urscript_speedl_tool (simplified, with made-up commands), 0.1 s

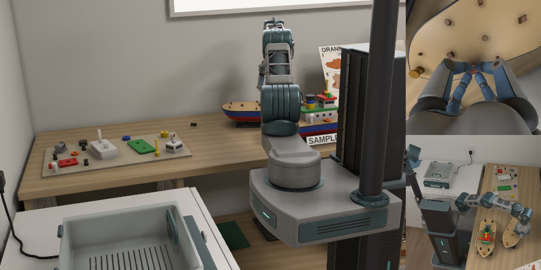R 262 456 1777, 0 100 0, -20 0 98, 16, tips 0 -18 158, 18 0 157, 0 18 157, -17 0 157. Base. Camera 557, -1 32 95, 100 4 0

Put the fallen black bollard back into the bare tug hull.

speedl(in_tool([0.009, -0.002, -0.044, 0.00, 0.00, 0.00]), a=5)
rq_move(223)
set_thumb([0.000, -0.055, 0.000])
set_index([0.055, 0.000, -0.001])
set_middle([0.000, 0.054, 0.000])
set_ring([-0.055, 0.000, -0.006])
set_base([0.000, 0.000, 0.00])
